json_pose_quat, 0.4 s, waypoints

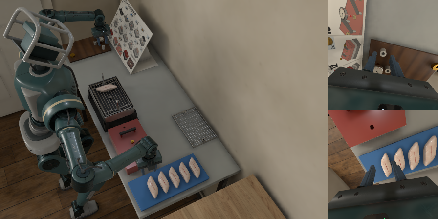R 313 -489 906, 0 0 -100, 99 -13 0, 46. L 462 497 860, 0 1 -100, -100 0 0, 36. Base. Camera -24 -1195 2319, 31 55 -78, 89 -46 3
{"right": {"position": [0.313, -0.489, 0.906], "rotation": [0.001, 0.750, 0.661, 0.000], "gripper": 0.046}, "left": {"position": [0.462, 0.497, 0.860], "rotation": [0.003, -0.707, 0.708, 0.003], "gripper": 0.036}, "base": [0.000, 0.000, 0.000]}

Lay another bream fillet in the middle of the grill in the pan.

{"right": {"position": [0.311, -0.533, 0.858], "rotation": [-0.001, 0.707, 0.707, 0.001]}, "left": {"position": [0.462, 0.497, 0.859], "rotation": [-0.003, -0.707, 0.707, -0.001]}}
